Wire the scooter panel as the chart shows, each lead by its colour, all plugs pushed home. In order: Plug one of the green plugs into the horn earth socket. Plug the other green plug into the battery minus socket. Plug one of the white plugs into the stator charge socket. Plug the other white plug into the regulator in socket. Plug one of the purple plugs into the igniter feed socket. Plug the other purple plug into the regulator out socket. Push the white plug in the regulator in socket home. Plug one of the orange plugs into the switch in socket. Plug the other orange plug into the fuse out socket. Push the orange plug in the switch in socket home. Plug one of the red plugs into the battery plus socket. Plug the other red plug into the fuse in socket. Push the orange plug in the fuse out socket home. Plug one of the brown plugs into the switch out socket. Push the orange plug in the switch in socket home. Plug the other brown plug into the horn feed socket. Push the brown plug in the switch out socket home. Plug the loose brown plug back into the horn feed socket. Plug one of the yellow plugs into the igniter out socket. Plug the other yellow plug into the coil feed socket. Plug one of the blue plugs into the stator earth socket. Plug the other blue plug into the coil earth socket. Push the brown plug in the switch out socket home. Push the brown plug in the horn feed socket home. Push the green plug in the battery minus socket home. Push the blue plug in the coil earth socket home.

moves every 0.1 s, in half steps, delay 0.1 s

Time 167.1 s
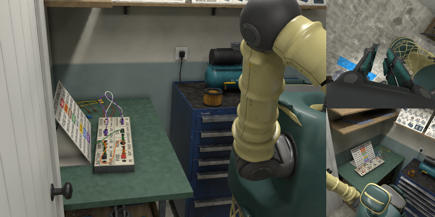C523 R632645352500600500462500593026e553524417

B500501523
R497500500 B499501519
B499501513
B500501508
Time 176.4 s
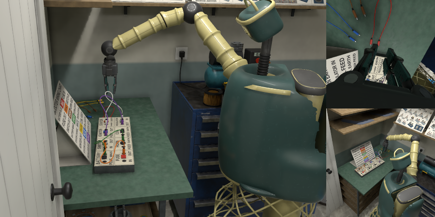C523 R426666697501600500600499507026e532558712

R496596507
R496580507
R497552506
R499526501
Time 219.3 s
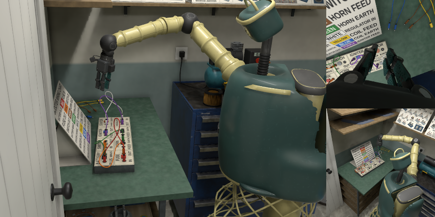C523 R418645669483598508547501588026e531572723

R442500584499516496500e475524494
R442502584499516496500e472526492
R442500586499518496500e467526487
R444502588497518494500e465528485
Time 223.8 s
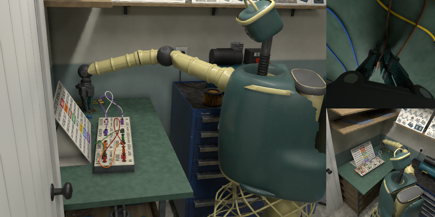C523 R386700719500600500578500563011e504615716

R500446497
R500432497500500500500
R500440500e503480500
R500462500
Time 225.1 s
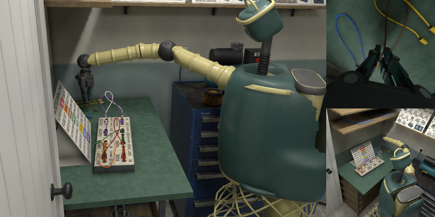C523 R387684719500600500578500563011e506607716

R506426514511500508500
R506412517516502513500e533442515
R506408517518502513500e533444513
R506410517518502513500e534442508
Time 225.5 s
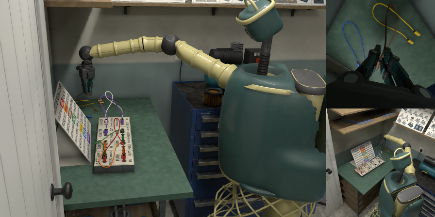C523 R387668723493599508578501562011e512596719

R506410517518502513500e537440506
R509408514518502515500e534440506
R510408513520502514500e537442503
R511408511518504513500e534446500
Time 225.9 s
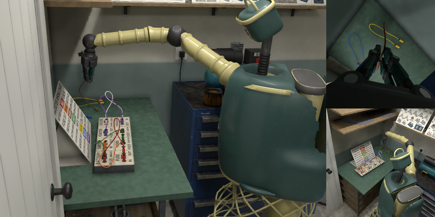C523 R389649727482596522579500561011e520583720

R513410510518504513500e535446498
R513408507520502514500e538446498
R517408506520502514500
R518408504518502513500
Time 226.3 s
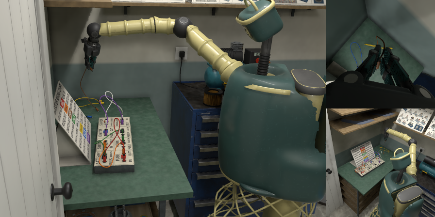C523 R392630729473590536580500559011e528571720

R517410503518502513500e535452493
R517410503520502514500e534456494
R517410503520502514500e534456491
R517414503518504513500e531458489
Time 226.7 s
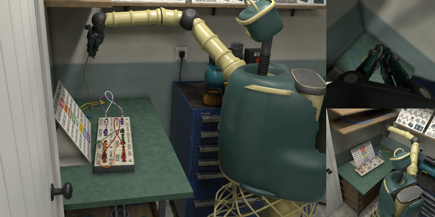C523 R396611730465580548581500558011e536561719

R516422501517502511500e527462487
R513438501514502508500e521472490
R510452501510502507500
R504470501
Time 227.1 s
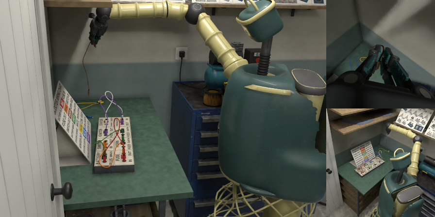C523 R399595731460572557582500557011e541555717

R503484500504500501500
R501492499
R500494497
hold
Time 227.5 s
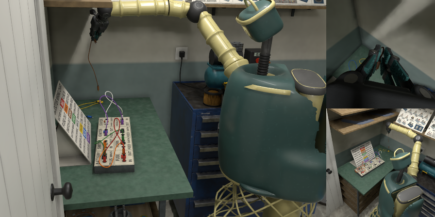C523 R399592731459570559582500557011e541554716

R501498499
R501498499
hold
hold
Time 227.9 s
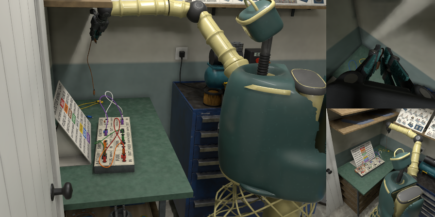C523 R399592731459570559582500557011e541553716

hold
hold
hold
hold
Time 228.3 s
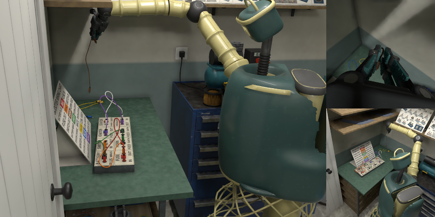C523 R399592731459570559582500557011e541553716

hold
hold
hold
hold
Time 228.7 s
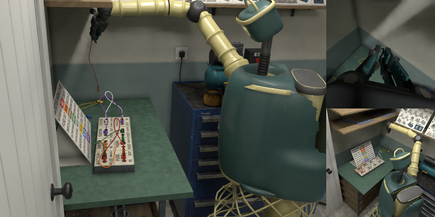C523 R399592731459570559582500557011e541553716

Re503484486
R500500497e504466465
Re505456452
Re504454448
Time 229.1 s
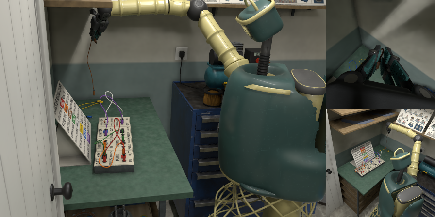C523 R399592731459570559582500557011e542548710

Re503456443
Re500460441
Re498462439
R501498499e496466439
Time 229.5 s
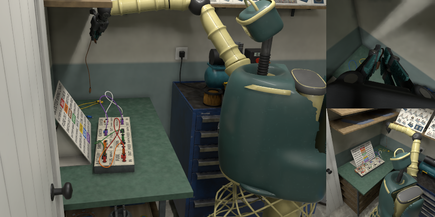C523 R399592731459570559582500557011e542539697

Re494468438
Re493472436
Re490476434
Re490482442
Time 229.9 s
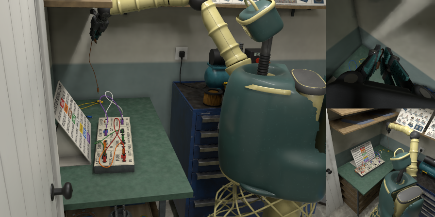C523 R399592731459570559582500557011e541533684

hold
hold
hold
hold
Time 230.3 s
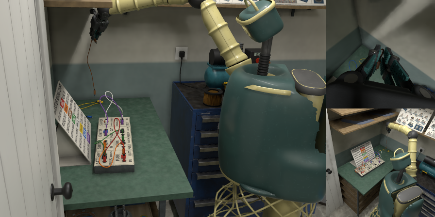C523 R399591731459570559582500557011e540532680

hold
hold
hold
R500500500
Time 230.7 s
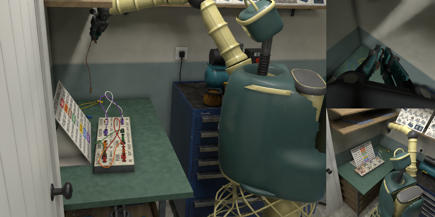C523 R399592731459570559582500557011e540532680

hold
hold
hold
hold
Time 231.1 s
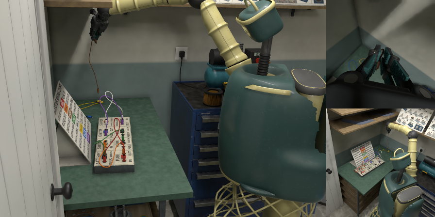C523 R399592731459570559582500557011e540532680

hold
hold
hold
hold
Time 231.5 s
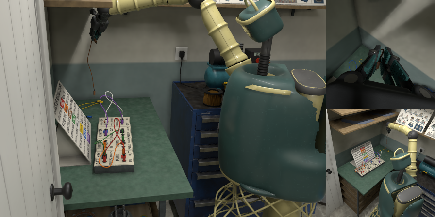C523 R399592731459570559582500557011e540532680

hold
hold
hold
hold
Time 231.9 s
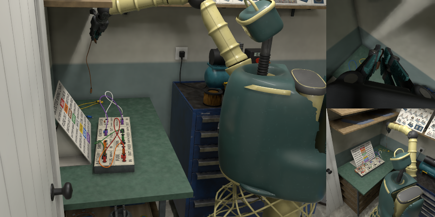C523 R399592731459570559582500557011e540532680

hold
hold
hold
hold
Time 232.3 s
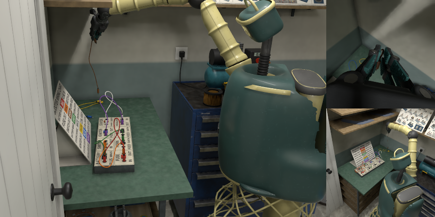C523 R399592731459570559582500557011e540532680

hold
hold
hold
hold
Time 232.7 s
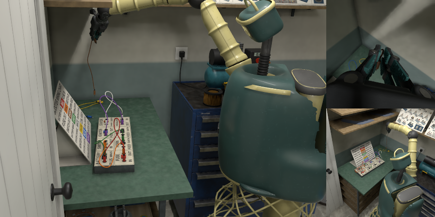C523 R399592731459570559582500557011e540532680

hold
hold
hold
hold
